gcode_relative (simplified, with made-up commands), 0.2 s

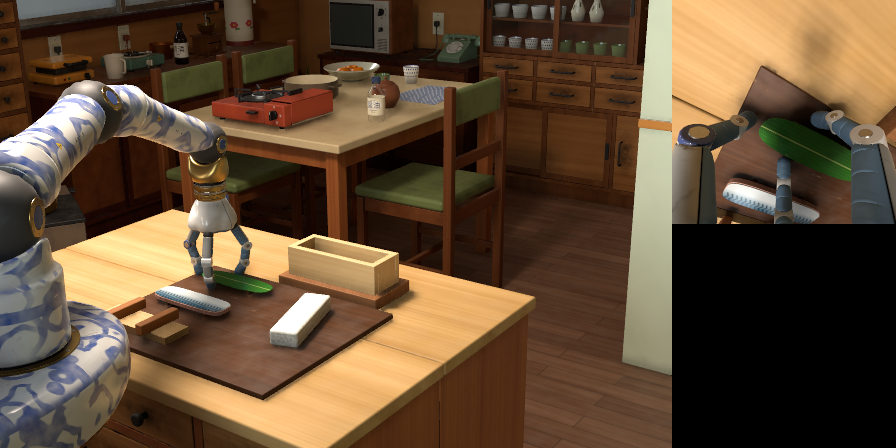R 661 184 25, 0 0 -100, -6 -100 0, 70, tips 0 -43 147, 37 21 146, -37 21 146. Base. Camera -630 -933 696, 79 52 -33, 54 -84 -3

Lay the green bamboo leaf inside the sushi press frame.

G91 G1 X0.0 Y0.0 Z0.0 A0.0 B0.0 C0.0 S56.8
M100 (thumb) 0.0 6.5 0.0
M100 (index) -6.5 -3.6 -0.1
M100 (middle) 6.1 -3.9 -0.1
